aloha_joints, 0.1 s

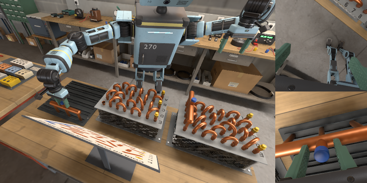R joints 94 64 -88 57 -89 79 -165, 505 -600 117, 0 0 -100, -37 -93 -1, 46. L joints 142 60 -95 104 114 -110 48, 409 331 440, 0 0 -100, 0 -100 0, 110. Torso joints 472. Base. Camera 1027 -200 705, -74 6 -67, 4 100 5
[2.486, 1.043, -1.654, 1.820, 1.989, -1.920, 0.839, 1.00, 1.647, 1.110, -1.530, 0.998, -1.561, 1.370, -2.874, 0.42, 0.472, 0.000, 0.000, 0.000]

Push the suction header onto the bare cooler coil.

[2.486, 1.043, -1.655, 1.820, 1.989, -1.919, 0.839, 1.00, 1.647, 1.111, -1.530, 0.998, -1.562, 1.370, -2.874, 0.05, 0.472, 0.000, 0.000, 0.000]
